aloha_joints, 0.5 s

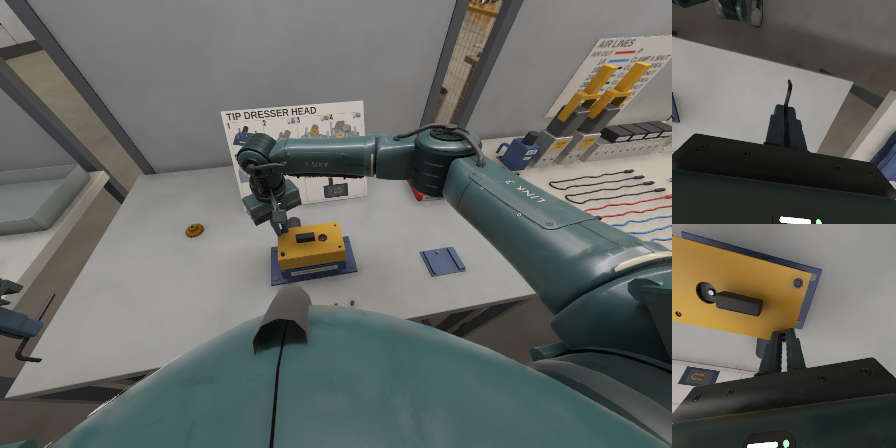R joints 81 1 -93 72 -97 84 -135, 472 61 963, 0 0 -100, -44 90 0, 8. L joints 91 103 -89 129 -89 91 -154, 277 422 1048, 0 0 -100, -1 100 0, 4. Torso joints 475. Base. Head -10 50. Camera 105 -13 1399, 63 -11 -77, -17 -99 0
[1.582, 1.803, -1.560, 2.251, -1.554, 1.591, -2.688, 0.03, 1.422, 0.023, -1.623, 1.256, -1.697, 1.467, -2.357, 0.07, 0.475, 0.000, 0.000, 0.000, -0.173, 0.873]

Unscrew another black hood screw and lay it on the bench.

[1.582, 1.804, -1.560, 2.252, -1.554, 1.590, -2.688, 0.00, 1.436, 0.022, -1.640, 1.257, -1.677, 1.455, -2.909, 0.00, 0.476, 0.000, 0.000, 0.000, -0.175, 0.872]
